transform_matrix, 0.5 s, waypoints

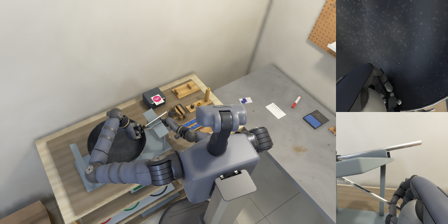R 518 90 93, 38 68 -62, 86 -1 52, 0, tips 18 42 105, 19 56 107, 7 45 63, -11 43 56, -22 42 51. L 471 211 170, 20 -82 -53, 57 -34 75, 3, tips 17 -34 106, 18 -60 107, 6 -43 73, -10 -40 66, -21 -39 60. Base. Camera -417 386 1478, 58 -22 -78, -33 -94 2
right matrix: -0.350 0.856 0.382 0.518 0.730 -0.006 0.684 0.090 0.587 0.518 -0.622 0.093; gripper: 0.000; thumb: 0.018 0.042 0.105; index: 0.019 0.056 0.107; middle: 0.007 0.045 0.063; ring: -0.011 0.043 0.056; little: -0.022 0.042 0.051
left matrix: 0.794 0.573 0.202 0.471 0.453 -0.338 -0.825 0.211 -0.405 0.746 -0.528 0.170; gripper: 0.003; thumb: 0.017 -0.034 0.106; index: 0.018 -0.060 0.107; middle: 0.006 -0.043 0.073; ring: -0.010 -0.040 0.066; little: -0.021 -0.039 0.060
base: 0.000 0.000 0.000

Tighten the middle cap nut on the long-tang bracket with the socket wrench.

right matrix: -0.361 0.776 0.517 0.519 0.742 -0.096 0.663 0.091 0.564 0.623 -0.541 0.091; thumb: 0.022 0.064 0.090; index: 0.028 0.026 0.075; ring: -0.010 0.043 0.056
left matrix: 0.794 0.573 0.201 0.471 0.453 -0.338 -0.825 0.209 -0.405 0.746 -0.528 0.168; gripper: 0.004; thumb: 0.017 -0.033 0.106; index: 0.018 -0.061 0.108
